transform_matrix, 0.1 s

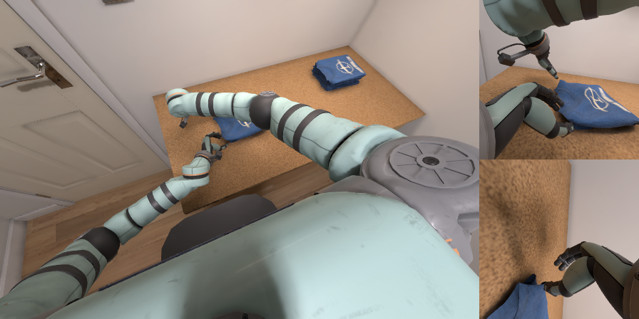R 608 -105 856, 1 -69 -72, 99 11 -9, 33, tips 13 17 105, 18 62 105, 4 62 105. L 421 -105 852, 21 -82 -54, -97 -23 -4, 34, tips 12 -16 104, 17 -63 105, 3 -63 105. Base. Camera 93 -25 1397, 38 -19 -91, -38 -92 3
right matrix: -0.144 0.989 0.013 0.608 0.710 0.113 -0.695 -0.105 -0.689 -0.091 -0.719 0.856; gripper: 0.033; thumb: 0.013 0.017 0.105; index: 0.018 0.062 0.105; middle: 0.004 0.062 0.105
left matrix: 0.094 -0.972 0.213 0.421 -0.531 -0.230 -0.815 -0.105 0.842 -0.037 -0.538 0.852; gripper: 0.034; thumb: 0.012 -0.016 0.104; index: 0.017 -0.063 0.105; middle: 0.003 -0.063 0.105
base: 0.000 0.000 0.000

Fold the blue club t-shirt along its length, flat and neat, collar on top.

right matrix: -0.149 0.989 0.008 0.606 0.746 0.117 -0.655 -0.101 -0.649 -0.092 -0.756 0.867; gripper: 0.035; thumb: 0.013 0.016 0.105; index: 0.018 0.063 0.105; middle: 0.004 0.063 0.105
left matrix: 0.092 -0.972 0.215 0.421 -0.558 -0.229 -0.797 -0.098 0.824 -0.047 -0.564 0.861
